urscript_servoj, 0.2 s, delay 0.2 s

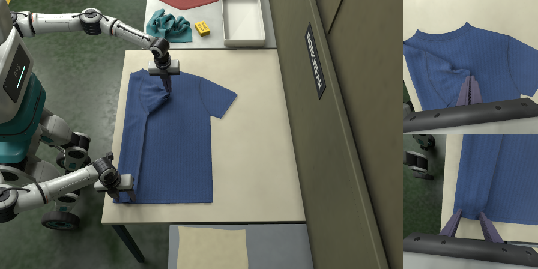R joints 98 55 -117 94 -90 65 -52, 499 -329 19, 9 0 -100, 100 1 9, 54. L joints 86 14 -92 40 88 -82 -62, 643 178 55, 5 0 -100, 100 1 5, 2. Torso joints 340. Base. Camera 794 -829 1310, 0 52 -85, 100 0 0
servoj([1.7020, 0.9659, -2.0344, 1.6467, -1.5756, 1.1375, -0.9005]) # right
rq_move(148) # right
servoj([1.4930, 0.2382, -1.6004, 0.7040, 1.5347, -1.4380, -1.0877]) # left
rq_move(250) # left
set_torso([0.340])
set_base([0.000, 0.000, 0.0000])

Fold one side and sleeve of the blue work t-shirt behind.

servoj([1.6980, 0.9585, -2.0327, 1.6343, -1.5723, 1.1362, -0.9057]) # right
rq_move(140) # right
servoj([1.4892, 0.2367, -1.6008, 0.7010, 1.5302, -1.4293, -1.0891]) # left
rq_move(255) # left
set_base([0.000, 0.000, 0.0002])
